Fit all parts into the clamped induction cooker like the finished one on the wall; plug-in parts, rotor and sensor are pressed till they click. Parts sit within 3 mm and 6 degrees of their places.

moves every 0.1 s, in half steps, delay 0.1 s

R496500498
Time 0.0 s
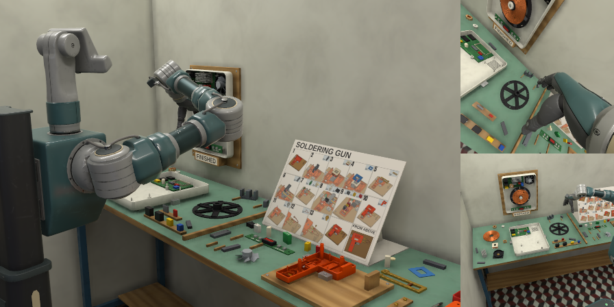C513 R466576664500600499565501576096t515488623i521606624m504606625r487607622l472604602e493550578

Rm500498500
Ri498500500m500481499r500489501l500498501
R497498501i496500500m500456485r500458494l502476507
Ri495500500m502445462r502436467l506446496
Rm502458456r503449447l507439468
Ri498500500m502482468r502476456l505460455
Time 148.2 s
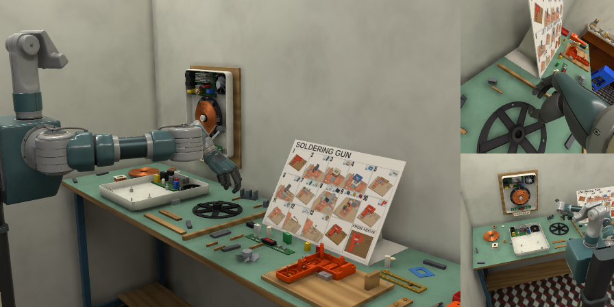C513 R499625670516597518576499435029t515525625i523568625m506569625r490541566l478539559e467570594

R522500437493464501500
R523500438494464499500
R524500436494464499500
R523500438492464499500
R522500437492464499500
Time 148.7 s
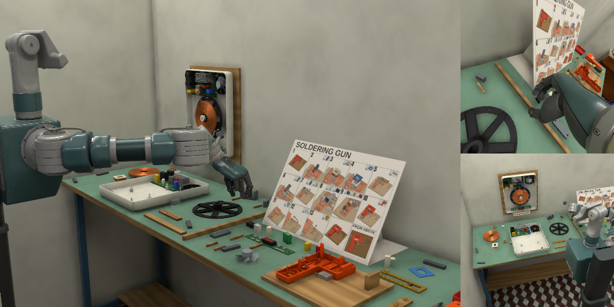C513 R505626654510598516593497463029t515525625i523568625m506569625r490541566l478539559e470568571

R522500437494464499500
R524498436493464501500
R523498438493464501500
R523500438494464499500
R522502437494464499500
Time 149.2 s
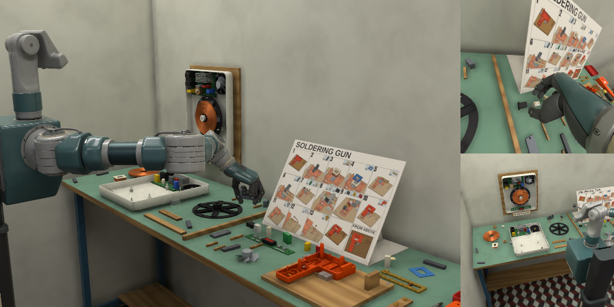C513 R512626637505599512600496496029t515525625i523568625m506569625r490541566l478539559e467567549

R522500437494464499500
R522498437494464499500
R523498438494464499500
R523500438494464499500
R523500438492462499500
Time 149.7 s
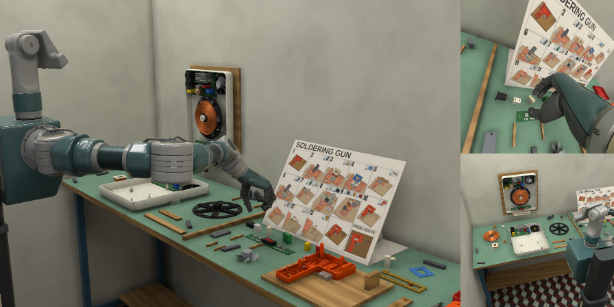C513 R518627621502600507596496529029t515525625i523568625m506569625r490541566l478539559e461568532

R523500438492462499500
R522502437494464499500
R521510439494466499500
R518532451494472499500
R510552467496480500500
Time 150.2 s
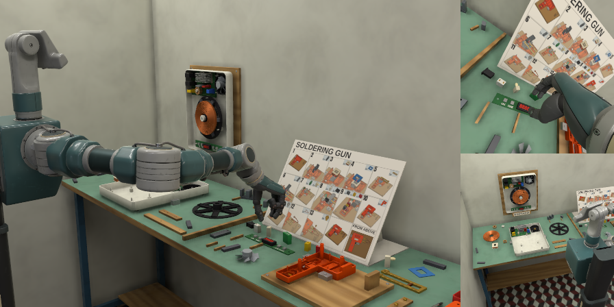C513 R525629604500600502582499558029t515525625i523568625m506569625r490541566l478539559e456569523

R503552484497488501500
R500536496
R497518501
hold
hold
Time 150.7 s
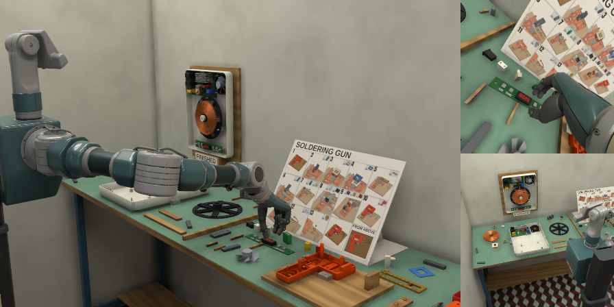C513 R526639601500600501577500564029t515525625i523568625m506569625r490541566l478539559e456571524

hold
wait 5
R492506512
R490516522
R491526525e513500519
R494528517
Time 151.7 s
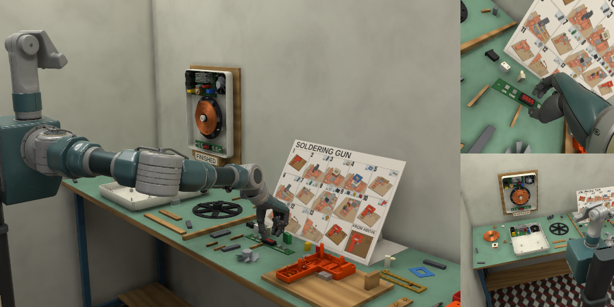C513 R525642605500600500577500564029t515525625i523568625m506569625r490541566l478539559e457571526

R496522509
R495516502
hold
hold
R497498501
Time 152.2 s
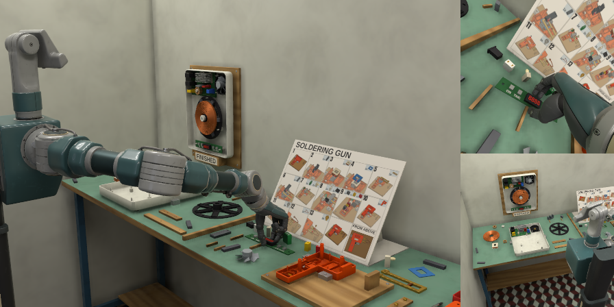C513 R525646606500600500577500563029t515525625i523568625m506569625r490541566l478539559e458572527

hold
Rt500505500i500497500m500498500
Rt500507500i500495500m500495500
Ri500495500
Rt500506500i500495500m500495500
Rt500506500i500494500m500495500
Rt500502499i500499500m500499500
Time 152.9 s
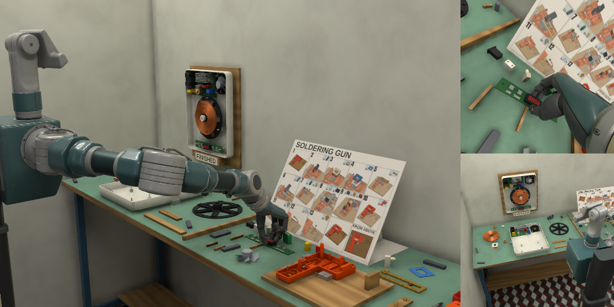C513 R525645606500600501577500564017t515531625i524563626m506563626r490541566l478539559e458572527

Rt500509497i500497498m500498498r500500499
Rt501516494i499494497m500495497r500500497l501500497
Rt502519494i499491497m499492497
Rt502517494r500500497
Rm499492497r500500497l501501497
